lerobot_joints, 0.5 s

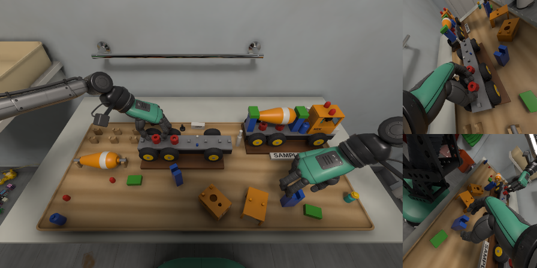R joints 99 89 -113 123 115 -58 -76, 321 -255 846, -1 -1 -100, -8 100 -1, 54, tips 15 12 124, 24 81 125, 6 81 126, -10 40 66, -21 39 59. L joints 83 52 -91 91 110 -54 -54, 503 150 837, -2 2 -100, -15 99 3, 31, tips 15 -24 124, 24 -70 125, 6 -70 125, -10 -40 66, -22 -39 59. Torso joints 243. Base. Head 0 43. Camera 136 0 1291, 64 0 -77, 0 -100 0
{"right_j1.pos": 98.7, "right_j2.pos": 89.3, "right_j3.pos": -113.3, "right_j4.pos": 122.9, "right_j5.pos": 115.2, "right_j6.pos": -57.7, "right_j7.pos": -75.6, "right_grip.pos": 56, "right_thumb_x.pos": 14.8, "right_thumb_y.pos": 12.3, "right_thumb_z.pos": 124.1, "right_index_x.pos": 23.9, "right_index_y.pos": 80.9, "right_index_z.pos": 125.4, "right_middle_x.pos": 6.3, "right_middle_y.pos": 81.2, "right_middle_z.pos": 125.5, "right_ring_x.pos": -9.9, "right_ring_y.pos": 40.1, "right_ring_z.pos": 65.9, "right_little_x.pos": -21.1, "right_little_y.pos": 39.4, "right_little_z.pos": 59.3, "left_j1.pos": 82.5, "left_j2.pos": 52.2, "left_j3.pos": -90.9, "left_j4.pos": 91.1, "left_j5.pos": 109.6, "left_j6.pos": -53.6, "left_j7.pos": -53.6, "left_grip.pos": 33, "left_thumb_x.pos": 15.0, "left_thumb_y.pos": -23.7, "left_thumb_z.pos": 124.4, "left_index_x.pos": 24.2, "left_index_y.pos": -70.2, "left_index_z.pos": 125.2, "left_middle_x.pos": 6.2, "left_middle_y.pos": -70.0, "left_middle_z.pos": 125.3, "left_ring_x.pos": -9.6, "left_ring_y.pos": -40.0, "left_ring_z.pos": 65.9, "left_little_x.pos": -21.6, "left_little_y.pos": -39.3, "left_little_z.pos": 59.5, "t1.pos": 243.3, "forward.pos": 0.0, "left.pos": 0.0, "turn_left.pos": 0.0, "pan.pos": 0.0, "tilt.pos": 43.0}

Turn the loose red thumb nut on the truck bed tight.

{"right_j1.pos": 98.6, "right_j2.pos": 89.2, "right_j3.pos": -113.4, "right_j4.pos": 122.8, "right_j5.pos": 115.2, "right_j6.pos": -57.5, "right_j7.pos": -75.7, "right_grip.pos": 56, "right_thumb_x.pos": 14.9, "right_thumb_y.pos": 12.0, "right_thumb_z.pos": 124.1, "right_index_x.pos": 23.8, "right_index_y.pos": 80.8, "right_index_z.pos": 125.4, "right_middle_x.pos": 6.3, "right_middle_y.pos": 81.3, "right_middle_z.pos": 125.5, "right_ring_x.pos": -9.9, "right_ring_y.pos": 40.0, "right_ring_z.pos": 65.5, "right_little_x.pos": -20.8, "right_little_y.pos": 39.4, "right_little_z.pos": 59.4, "left_j1.pos": 80.5, "left_j2.pos": 59.1, "left_j3.pos": -92.3, "left_j4.pos": 110.9, "left_j5.pos": 59.6, "left_j6.pos": -44.7, "left_j7.pos": 27.4, "left_grip.pos": 32, "left_thumb_x.pos": 15.2, "left_thumb_y.pos": -23.8, "left_thumb_z.pos": 124.4, "left_index_x.pos": 24.2, "left_index_y.pos": -69.8, "left_index_z.pos": 125.2, "left_middle_x.pos": 6.2, "left_middle_y.pos": -69.6, "left_middle_z.pos": 125.0, "left_ring_x.pos": -9.6, "left_ring_y.pos": -39.9, "left_ring_z.pos": 65.6, "left_little_x.pos": -21.4, "left_little_y.pos": -39.4, "left_little_z.pos": 59.5, "t1.pos": 244.6, "forward.pos": 0.0, "left.pos": 0.1, "turn_left.pos": 0.0, "pan.pos": 0.1, "tilt.pos": 43.0}
